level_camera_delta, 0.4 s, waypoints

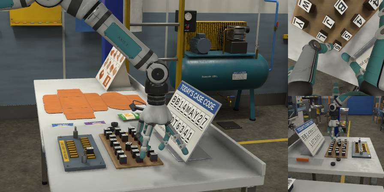R 49 511 1335, 1 100 0, 100 -1 -5, 93, tips 0 -24 147, 111 -36 130, 13 18 147, -69 95 129, -111 -36 130. Base. Camera 563, 1 25 97, 100 -2 0

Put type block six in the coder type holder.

R498524502500501500501i501499499m500500500r500500500l499499499
